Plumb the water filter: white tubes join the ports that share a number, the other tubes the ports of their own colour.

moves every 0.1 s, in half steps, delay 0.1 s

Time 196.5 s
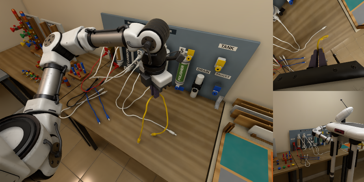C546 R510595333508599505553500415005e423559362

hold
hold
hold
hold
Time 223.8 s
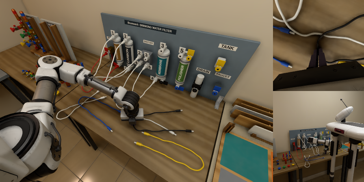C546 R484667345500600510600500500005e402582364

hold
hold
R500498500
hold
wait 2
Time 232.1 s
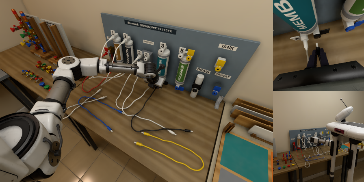C546 R523654404526588540584500446012e420586367

R519502509
R512502513
R508500514
R507498510
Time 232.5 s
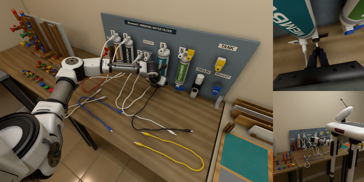C546 R526654406526588540584500446012e423587367

R507500509
R506500507
R504500505
hold
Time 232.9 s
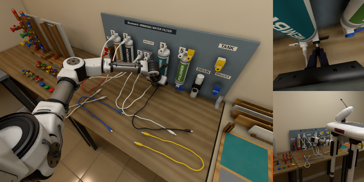C546 R527654408526588539584500446012e425587368

hold
R508500512
R514502521
R518502526e525500501
R518502528
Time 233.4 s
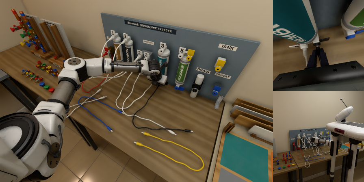C546 R528654410525588539584500446012e426588368

R518502526
hold
R511502518
R507502509
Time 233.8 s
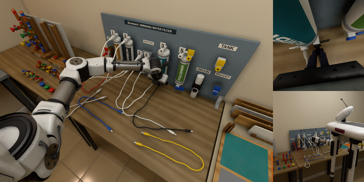C546 R528654410524590537584500446012e429587367

R503500503
R502500499505500496500
R502500499
hold
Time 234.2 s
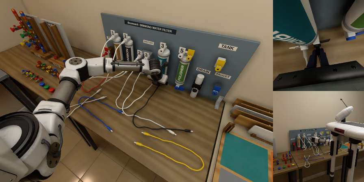C546 R528654410525589539584500446012e427587368

hold
R500500500500500500513
hold
hold
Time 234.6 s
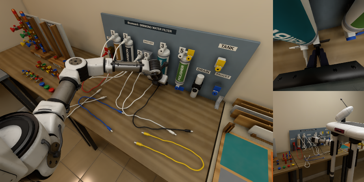C546 R528654410525589539584500446013e427588368

hold
hold
hold
R500486494502502499500
R500462479501508498500e485476500
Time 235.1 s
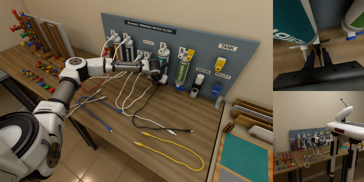C546 R528654410525588539584500446025e427588368

R509448452501520498500e481466499
R526450422503536497500e483472498
R540468398501548498500e496486499
R546488388500550500500e502494499
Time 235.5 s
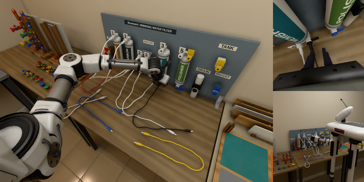C546 R532645399533587536573500432025e424582367

R546504381500550500500e513506501
R547512377499548502500e521506500
R544516376499546502500e529508500
R543516376499544502500e541512499
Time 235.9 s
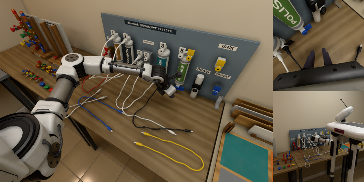C546 R541646375542588523546500411025e426582367

R543514378499544502500e543512498
R543512378499546502500e553512496
R542514381499546502500e554508493
R539518385498544501500e554512493
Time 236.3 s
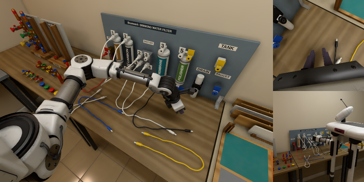C546 R550649350546589508517501401025e435584367

R533522408498538501500
R523524440500530500500
R510528470500520500500
R503514489
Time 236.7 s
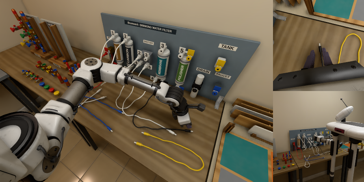C546 R556653334546589497492500400025e444587366

hold
hold
hold
hold
R501518502500502500500
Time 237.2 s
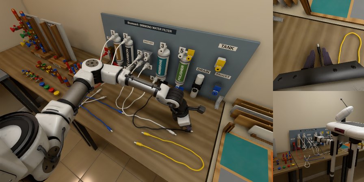C546 R556654333546589496490500400025e445589365

R503538503500504500500
R504554501500504500500
R502556501500504500500
R500550500
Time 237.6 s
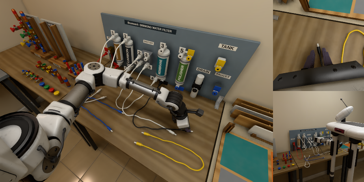C546 R556662333546589494488500401025e445593365

R500538500
R500522500
hold
hold
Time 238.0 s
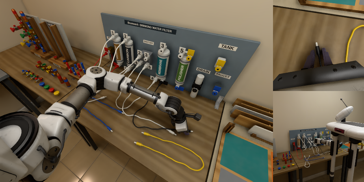C546 R556669333546589494487500401025e446598365

hold
hold
R500500500500500500475
hold
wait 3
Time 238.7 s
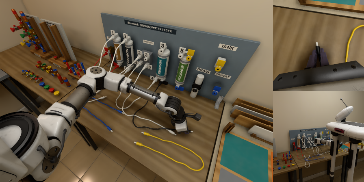C546 R556669333546589494487500401013e446598365

hold
R501484502500496500500
R501452502499490498500
R505432519499474496500
R512432544501450496500e502466501
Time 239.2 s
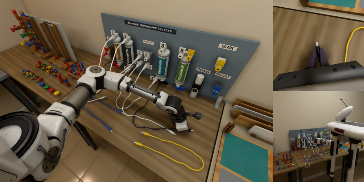C546 R556665334546589495490500401012e445597365

R520444573501432496500e514470498
R525456591501428496500e524478496
R523468597501428496500e526482495
R521470598503426497500
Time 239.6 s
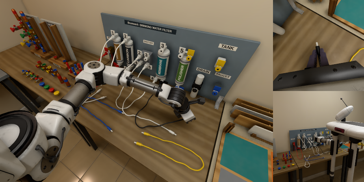C546 R560653346547587515530500405012e447591365

R522470594503426497500
R521472590503428497500
R519478578503442497500e548488485
R520486563502460499500
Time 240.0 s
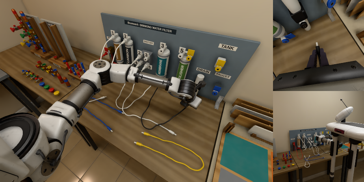C546 R564647365536586537572500431012e455589362

R516492541502480499500
hold
hold
R500500500500500500500
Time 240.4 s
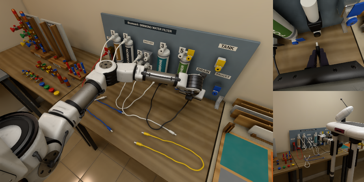C546 R567645374529585545584500446012e461588360

hold
hold
hold
R509500502
R518500505
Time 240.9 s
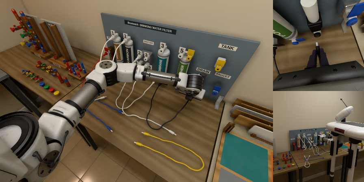C546 R567645375529585545584500446012e461588360

R522500511501500498500
R514500515
R508500514
R508498512
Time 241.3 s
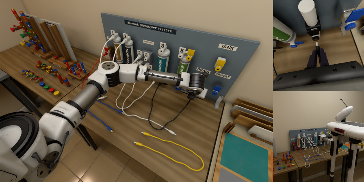C546 R570645376529584545584500446012e464588359

R507500510
R507500509
hold
R503498503500500500500
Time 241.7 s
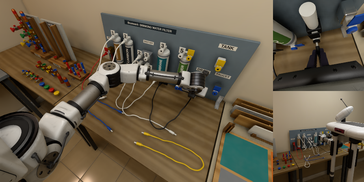C546 R571645378529584545584500446012e465589359

hold
hold
hold
R507498509
R512500520
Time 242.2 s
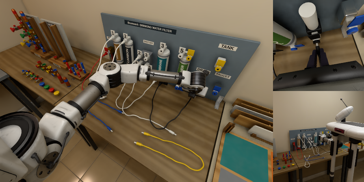C546 R572645379529585545584500446012e465589358

R518500526
R518500526
R515500523
R514500521
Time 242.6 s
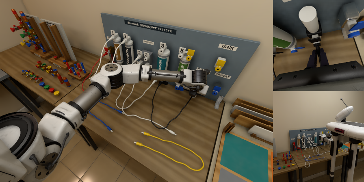C546 R573645381528586544584500446012e467590357

R510500514
R504500505
R500500500
R497498497
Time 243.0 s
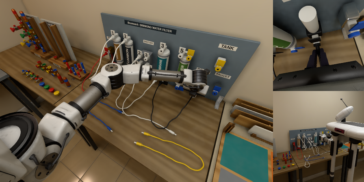C546 R573645381528585544584500446012e467590357

R496498495
hold
hold
R497498497500500500510
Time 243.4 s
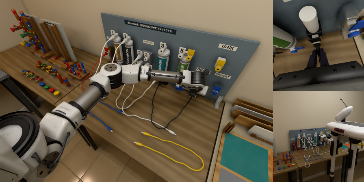C546 R573645381530584545584500446012e466590358

R497498497501500502507
hold
hold
R498498499
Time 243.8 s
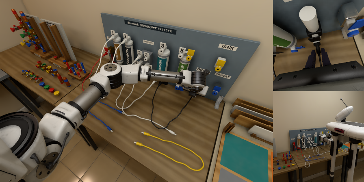C546 R573645380529584545584500446019e466590358

R483478490
R462454483498500501500
R427444483494500502500
R396450485493500504500e408468534
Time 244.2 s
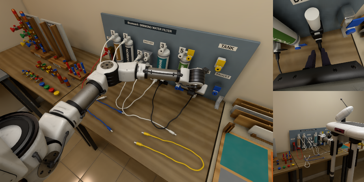C546 R568639378529585545584500445019e463588359

R375464491491500507500e387472533
R368478495491502507500e381480529
R365490500490502507500e379494521
R366494502490500507500e379496513
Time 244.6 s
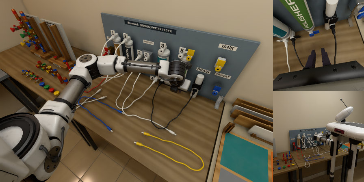C546 R543633376526588540583500445019e442583366

R363502501490500507500e374502504
R364500502490500507500e376500495
R364504502488502510500e376500487
R364506502488502510500e378504478
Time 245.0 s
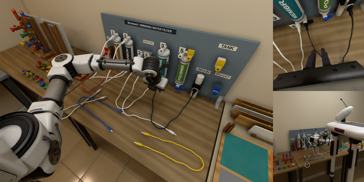C546 R517632377523591534583500445019e417582367

R364508502488500510500e377506470
R364510504488500508500e377506459
R364512504490500507500e380506450
R363512507490502507500e380510440
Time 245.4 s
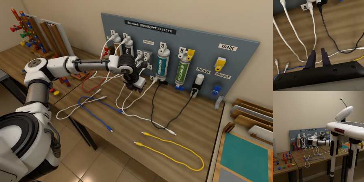C546 R490634377518595526583500444019e392583361

R365512508490502507500e391514435
R366514512490500507500e397512429
R367516514490500509500e404508425
R367518516490500509500e417506423
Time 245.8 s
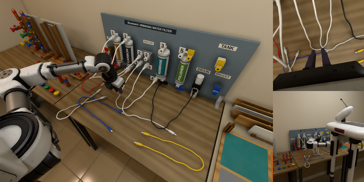C546 R463636379514597520583500444019e369586348

R369520520491502507500e424510421
R372520523491502507500e433510423
R371524529493502506500e444510426
R374524533493500506500e452508432
